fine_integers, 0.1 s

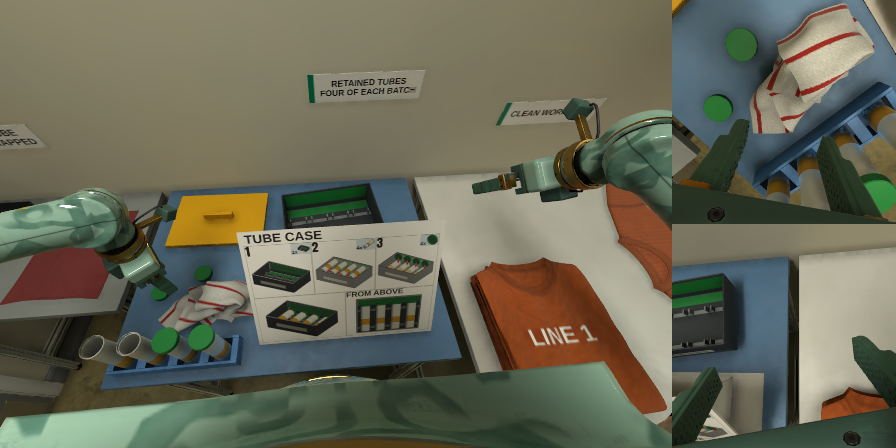R 441 -361 333, 57 14 -81, 20 -98 -2, 110. L 370 333 182, 0 0 -100, -80 -60 0, 58. Base. Camera 95 -6 715, 58 -5 -81, -8 -100 0
44054,-36069,33303,-28960,-2828,-9328,11000,37006,33267,18181,-28060,14111,-39,5767,0,0,0

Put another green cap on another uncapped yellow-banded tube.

44083,-36059,33304,-28956,-2833,-9325,11000,40451,33929,14359,-29272,11492,-119,5767,-1,-5,0
